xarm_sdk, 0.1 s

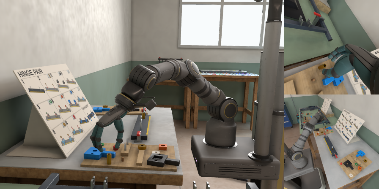R 473 454 61, 0 0 -100, 87 50 0, 36, tips 13 16 104, 20 64 105, 5 64 105. Base. Camera 336 1143 327, 7 -98 -17, -100 -7 2
arm.set_servo_cartesian([473.4, 453.6, 61.5, 179.8, 0.1, 120.1])
arm.set_gripper_position(376)
arm.move_thumb(12.8, 15.6, 104.3)
arm.move_index(19.9, 63.9, 105.2)
arm.move_middle(5.4, 63.8, 105.1)
base.move(0.0, 0.0, 0.0)

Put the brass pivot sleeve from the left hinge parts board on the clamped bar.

arm.set_servo_cartesian([473.6, 453.4, 58.2, 179.8, 0.1, 120.1])
arm.set_gripper_position(336)
arm.move_thumb(12.8, 18.2, 104.2)
arm.move_index(19.9, 60.4, 105.3)
arm.move_middle(5.4, 60.1, 105.1)
